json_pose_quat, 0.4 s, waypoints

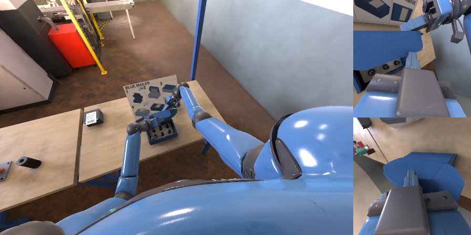R 638 -90 170, -13 70 -70, -6 -71 -70, 0. L 545 -54 210, 46 -68 -56, -39 -73 56, 0. Base. Head -17 56. Camera 98 -21 881, 53 -16 -83, -29 -96 0
{"right": {"position": [0.638, -0.090, 0.170], "rotation": [0.380, -0.922, 0.002, 0.072], "gripper": 0.000}, "left": {"position": [0.545, -0.054, 0.210], "rotation": [0.355, 0.878, -0.101, 0.306], "gripper": 0.000}, "base": [0.000, 0.000, 0.000], "head": [-0.299, 0.978]}

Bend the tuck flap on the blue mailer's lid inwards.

{"right": {"position": [0.651, -0.132, 0.168], "rotation": [0.381, -0.924, -0.017, 0.026]}, "left": {"position": [0.533, 0.001, 0.246], "rotation": [0.377, 0.893, -0.068, 0.238]}, "head": [-0.296, 0.978]}
